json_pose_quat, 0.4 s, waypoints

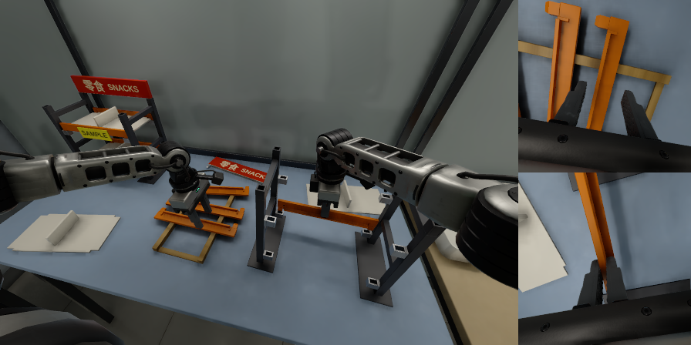R 537 25 100, 1 -10 -100, -99 -15 1, 7. L 402 341 66, 4 -17 -99, -99 -17 -1, 46. Base. Head 24 39. Camera 118 35 546, 70 32 -63, 41 -91 0
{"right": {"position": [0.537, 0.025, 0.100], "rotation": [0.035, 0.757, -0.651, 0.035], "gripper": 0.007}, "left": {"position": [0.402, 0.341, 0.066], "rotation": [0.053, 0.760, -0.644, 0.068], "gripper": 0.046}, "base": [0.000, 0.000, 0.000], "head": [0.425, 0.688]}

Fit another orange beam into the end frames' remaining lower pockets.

{"right": {"position": [0.543, 0.026, 0.093], "rotation": [0.034, 0.757, -0.651, 0.037], "gripper": 0.000}}
